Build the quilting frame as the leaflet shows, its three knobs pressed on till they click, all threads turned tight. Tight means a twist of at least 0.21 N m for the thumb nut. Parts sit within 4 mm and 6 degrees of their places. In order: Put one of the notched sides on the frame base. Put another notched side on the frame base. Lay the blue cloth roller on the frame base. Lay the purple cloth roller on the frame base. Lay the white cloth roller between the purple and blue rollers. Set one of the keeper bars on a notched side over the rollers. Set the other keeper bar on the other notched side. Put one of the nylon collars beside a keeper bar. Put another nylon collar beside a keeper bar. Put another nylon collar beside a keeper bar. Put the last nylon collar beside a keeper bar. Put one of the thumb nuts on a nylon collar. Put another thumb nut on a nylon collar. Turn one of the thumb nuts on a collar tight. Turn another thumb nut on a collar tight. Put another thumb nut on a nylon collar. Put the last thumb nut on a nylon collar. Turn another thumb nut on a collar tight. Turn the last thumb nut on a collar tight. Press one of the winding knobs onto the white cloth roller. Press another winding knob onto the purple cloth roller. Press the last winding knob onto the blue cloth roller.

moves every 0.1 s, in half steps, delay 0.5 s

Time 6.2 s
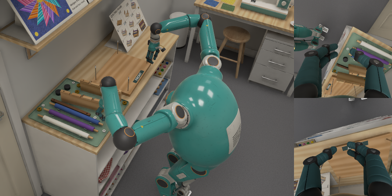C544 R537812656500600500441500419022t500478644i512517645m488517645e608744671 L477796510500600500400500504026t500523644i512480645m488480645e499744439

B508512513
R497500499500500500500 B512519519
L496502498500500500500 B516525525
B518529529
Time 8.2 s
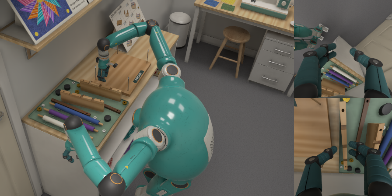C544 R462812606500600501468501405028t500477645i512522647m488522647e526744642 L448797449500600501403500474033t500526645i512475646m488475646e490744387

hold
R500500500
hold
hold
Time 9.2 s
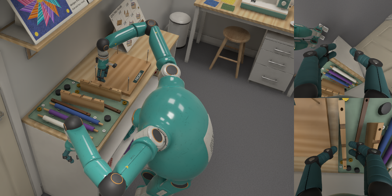C544 R462814606500600500468500405028t500477645i512522647m488522647e526745642 L448796449500600500403500474033t500526645i512475646m488475646e490744388

R500500500
hold
R500502500
R500512500
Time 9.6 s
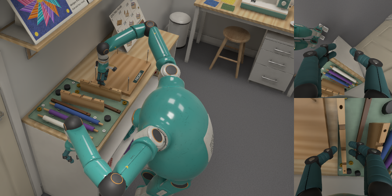C544 R463820605500600500468500405028t500477645i512522647m488522647e525747642 L448797449500600500403500474033t500526645i512475646m488475646e490744388

R503524501
R503530501
R501532502498502501500
R500530500
R500526500500500500500
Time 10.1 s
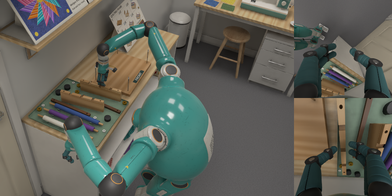C544 R463820605500600500469500405028t500477645i512522647m488522647e525747642 L448796449500600500403500474033t500526645i512475646m488475646e490744388

R500516500
hold
hold
hold
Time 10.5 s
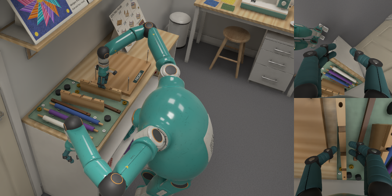C544 R463827605500600500468500405028t500477645i512522647m488522647e524750643 L448797449500600500403500474033t500526645i512475646m488475646e490744388

Rt500505500i500494500m500494500
hold
Rt500505500
Rt500505500i500494500m500494500
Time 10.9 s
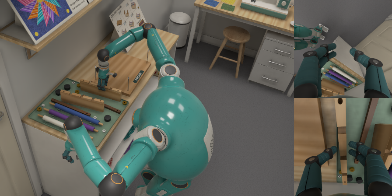C544 R463830605500600500468500405028t500477645i512522647m488522647e524751643 L448796449500600500403500474033t500526645i512475646m488475646e490744388

Rt500505500i500494500m500494500
Rt500502500i500497500m500494500
Rt500509496i500493497m500493497
Rt500518491i500486493m500487493
Rt500526486i500481490m500481490
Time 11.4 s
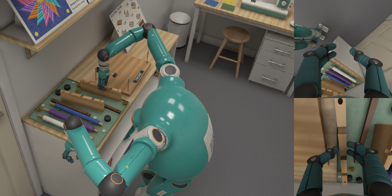C544 R463830605500600500468500405017t500482646i512516647m488516647e524751643 L448797449500600500403500474033t500526645i512475646m488475646e490744388

Ri500481491
R500484500t500524488
R499454498
R501424502
R507402507e527462497
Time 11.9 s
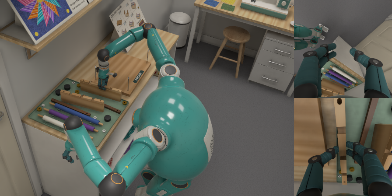C544 R463830605500600500468500405013t500484645i512514647m488514647e524751643 L448797449500600500403500474033t500526645i512475646m488475646e490744388

R519398521500502500500
R532404537500504500500
R544418552500506500500
R552430564500508500500
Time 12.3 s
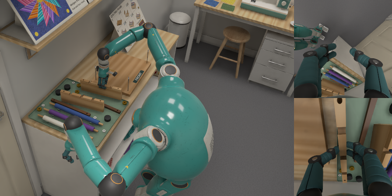C544 R463824605500600500468500405012t500485645i512514646m488514646e526748643 L448796449500600500403500474033t500526645i512475646m488475646e490744388

R550442560500508500500
R542456549
R526472531502502499500
R509486513502502499500
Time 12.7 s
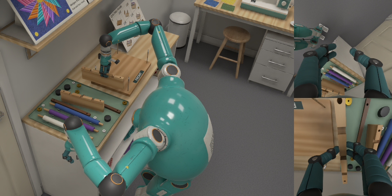C544 R468803611500600500466499406012t500485645i512514646m488514646e537743644 L448797449500600500403500474033t500526645i512475646m488475646e490744388

R501496502
hold
hold
R500506500501500502500
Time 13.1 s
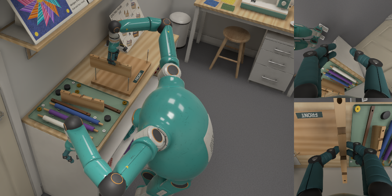C544 R478792623499600499462499407012t500485645i512514646m488514646e549743646 L448796449500600500403500474033t500526645i512475646m488475646e490744388

R500512500502500503500
R502514499502500503500
R502512499501500504500
R502514499501500504500
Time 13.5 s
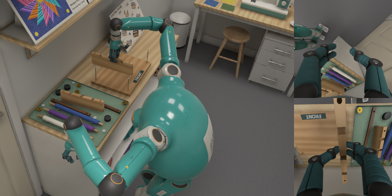C544 R479791624500600500461500408012t500485645i512514646m488514646e549743646 L448797449500600500403500474033t500526645i512475646m488475646e490744388

R500516500
R500516500
R499516498
hold
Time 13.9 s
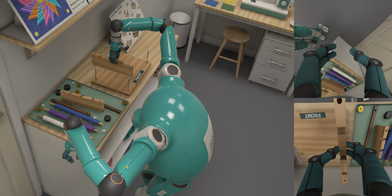C544 R479794624498600501462500408012t500485645i512514646m488514646e550744646 L448797449500600500403500474033t500526645i512475646m488475646e490744388

R500502500
hold
hold
R500510500
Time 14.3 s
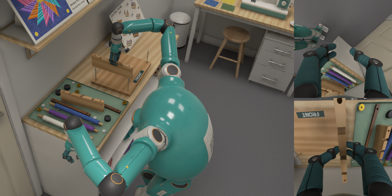C544 R479797624497600501462500408012t500485645i512514646m488514646e551745647 L448797449500600500403500474033t500526645i512475646m488475646e490744388

R500522500
R500518500
hold
hold
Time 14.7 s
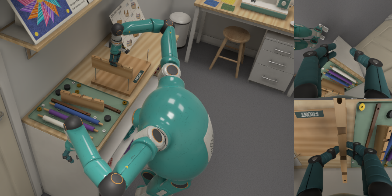C544 R479798624497600501462500408012t500485645i512514646m488514646e551745647 L448796449500600500403500474033t500526645i512475646m488475646e490744388

hold
R502522499
R500548500
R500564500
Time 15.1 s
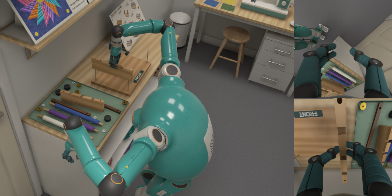C544 R479802624497600501462500408012t500485645i512514646m488514646e551746647 L448797449500600500403500474033t500526645i512475646m488475646e490744388

R500566500
R500564500501500502500
R502560499
R500546500
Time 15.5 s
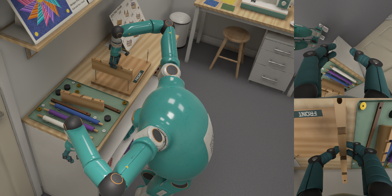C544 R479805624497600501461500408012t500485645i512514646m488514646e551747647 L448796449500600500403500474033t500526645i512475646m488475646e490744388

R500530500e494498499
R500514500
hold
hold
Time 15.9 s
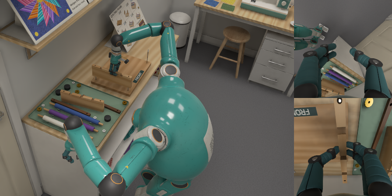C544 R479820624497600501462500408012t500485645i512514646m488514646e549749648 L448797449500600500403500474033t500526645i512475646m488475646e490744388

hold
Rt500513495i500490497m500490496
Rt500500501i500499500m500499500
R500500500t500498500i500501500m500501500
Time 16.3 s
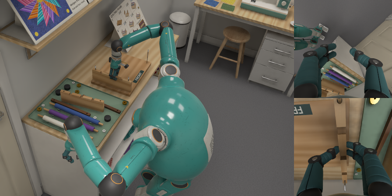C544 R479825624496600501461500408012t500485645i512514646m488514646e549749648 L448796449500600500403500474033t500526645i512475646m488475646e490744388

Rt500497500i500503500m500503500
R500500500t500497499i500504500m500504500
R500494500t500495500i500507500m500507500
R498474497
R491456489i500504500m500504500
R469464465499498498500t500499500
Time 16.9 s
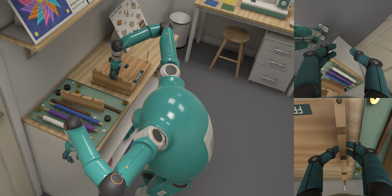C544 R479825624496600501461500408016t500482645i512515646m488515647e549749648 L448797449500600500403500474033t500526645i512475646m488475646e490744388

R447484442499496498500
R434496431501494497500
R432502427501494497500
R431504426499494498500e404492468
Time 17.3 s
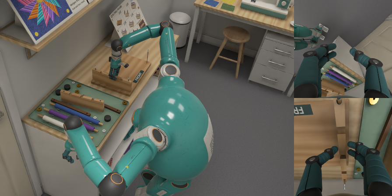C544 R478821623496600501461500408026t500478645i512521647m488521647e548748648 L448796449500600500403500474033t500526645i512475646m488475646e490744388

R432506427
R432504427500494500500
R435504428499494498500
R435504428499494498500
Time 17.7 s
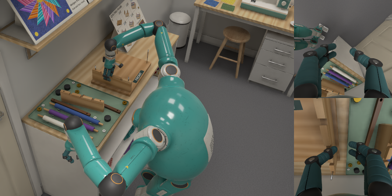C544 R467818611498600501465500406028t500477645i512522647m488522647e530747644 L448797449500600500403500474033t500526645i512475646m488475646e490744388

R437504431500494500500
R448504444
R463502460500498500500
R482500481
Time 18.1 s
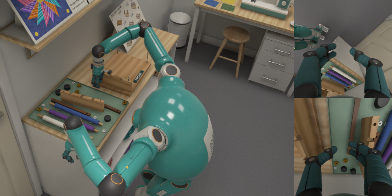C544 R452819595499600501469500405028t500477645i512522647m488522647e510746634 L448796449500600500403500474033t500526645i512475646m488475646e490745388

R494500494498498501500
hold
hold
R501514502
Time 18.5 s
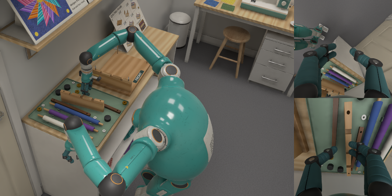C544 R440820581500600500472501404028t500477645i512522647m488522647e497748624 L448797449500600500403500474033t500526645i512475646m488475646e490745388

R499530503e497506499
R499534503
R500530500
R502530499
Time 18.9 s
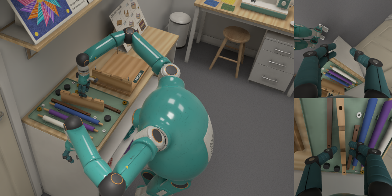C544 R438820580500600500473500404028t500477645i512522647m488522647e497748624 L448796449500600500403500474033t500526645i512475646m488475646e490745388

R500526500
R500516500
hold
hold
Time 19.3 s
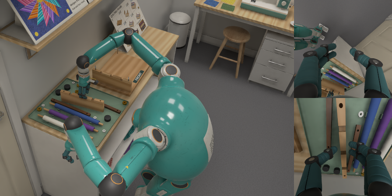C544 R438825580500600500473500404028t500477645i512522647m488522647e496750624 L448796449500600500403500474033t500526645i512475646m488475646e490744388

hold
Rt500505500i500495500m500495500
hold
Ri500495500m500495500
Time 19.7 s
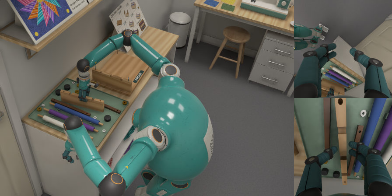C544 R438830580500600500473500404028t500477645i512522647m488522647e495752624 L448797449500600500403500474033t500526645i512475646m488475646e490744388

Rt500505500i500495500m500495500
Rt500505500i500495500m500495500
Ri500495500m500495500
Rt500504499i500496499m500496499
Rt500513494i500490496m500489496
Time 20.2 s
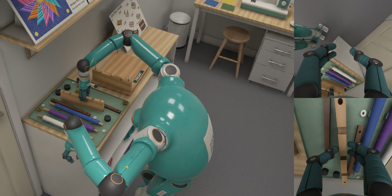C544 R438830580500600500473500404019t500482645i512518647m488518647e495752624 L448797449500600500403500474033t500526645i512475646m488475646e490744388

Rt500522488i500483492m500483492
Rt500525487i500481491m500481491
R500486500t500525487i500480491m500480491
R500460500
R500428500
R500402500t500524488
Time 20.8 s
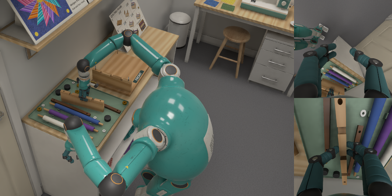C544 R438830580500600500473500404013t500484645i512515647m488515647e495752624 L448797449500600500403500474033t500526645i512475646m488475646e490744388

R504392507
R512394518
R524406537500502500500
R537422559
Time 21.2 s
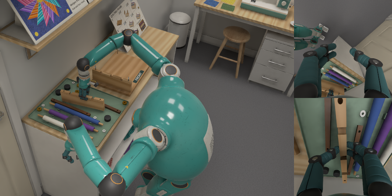C544 R438825580500600500473500404012t500485645i512514646m488514647e497749624 L448797449500600500403500474033t500526645i512475646m488475646e490744388

R546446575500502500500e567478539
R552470585502504499500
R557486592
R557494592500502500500
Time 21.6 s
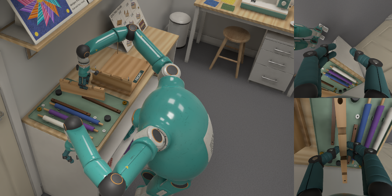C544 R440802583500600500472500404012t500485645i512514646m488514647e503740626 L448797449500600500403500474033t500526645i512475646m488475646e490744388

R557498592500502500500
R557498592500502500500
R557498592500502500500
R557498592500504500500
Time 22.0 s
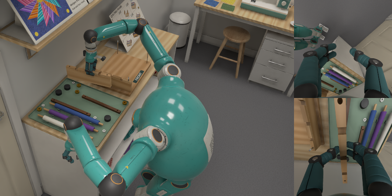C544 R450792600500600500470500405012t500485645i512514646m488514647e518738636 L448797449500600500403500474033t500526645i512475646m488475646e490745388

R557498592
R558498594502502499500
R555496593502502499500
R554496591
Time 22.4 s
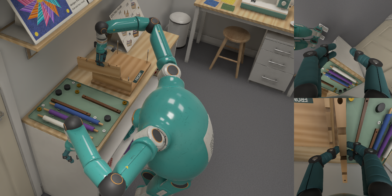C544 R463792620500600499469499405012t500485645i512514646m488514647e535742644 L448796449500600500403500474033t500526645i512475646m488475646e490745388

R557498592501504502500
R558498594
R557498592500502500500
R557498592502502499500
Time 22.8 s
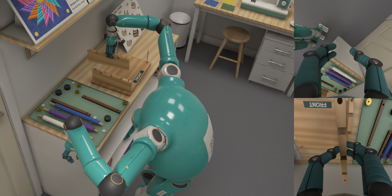C544 R475792641500600500467500406012t500485645i512514646m488514647e550745647 L448796449500600500403500474033t500526645i512475646m488475646e490745388

R556498590502504499500
R557496592
R557496592501502502500
R556498590501502502500
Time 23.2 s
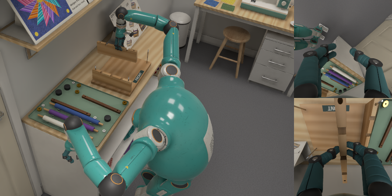C544 R488792661500600499465499406012t500485645i512514646m488514647e560748647 L448796449500600500403500474033t500526645i512475646m488475646e490745388

R549498580
R536498560502502499500
R520498537
R507498514
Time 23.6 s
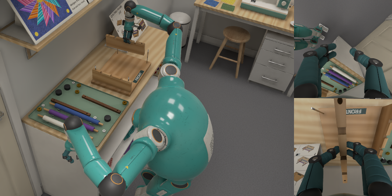C544 R500791681500600499463500407012t500485645i512514646m488514647e564749647 L448797449500600500403500474033t500526645i512475646m488475646e490745388

R501498502
hold
hold
R500504500502500503500
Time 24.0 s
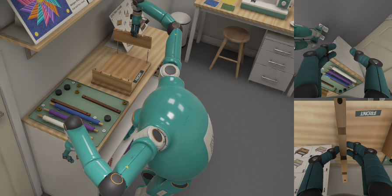C544 R509791697500600499462499408012t500485645i512514646m488514647e561749647 L448796449500600500403500474033t500526645i512475646m488475646e490745388

R502510499502502506500
R503512498500502507500
R502512499
R500512500501500504500
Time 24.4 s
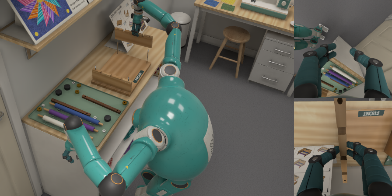C544 R510791698500600500462500408012t500485645i512514646m488514647e561749647 L448796449500600500403500474033t500526645i512475646m488475646e490745388

R500514500
R502514499
R500514500
R499508498
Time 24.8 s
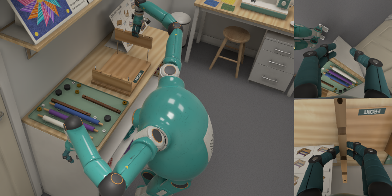C544 R510794698497600500461499408012t500485645i512514646m488514647e565749647 L448796449500600500403500474033t500526645i512475646m488475646e490745388

hold
R500498500
hold
R500500500
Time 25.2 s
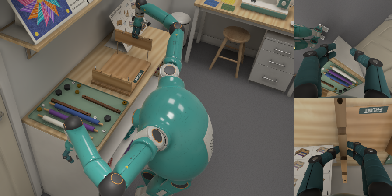C544 R510797698495600501461499408012t500485645i512514646m488514647e566749647 L448796449500600500403500474033t500526645i512475646m488475646e490745388

R500512500
R500522500m500479490
R502516499
hold
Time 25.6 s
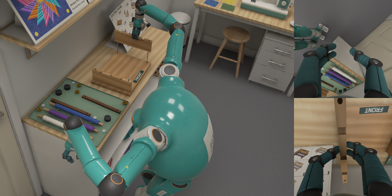C544 R510798698495600501461499408012t500485645i512514646m488514647e566749647 L448797449500600500403500474033t500526645i512475646m488475646e490745388

hold
hold
R500522500
R500548500
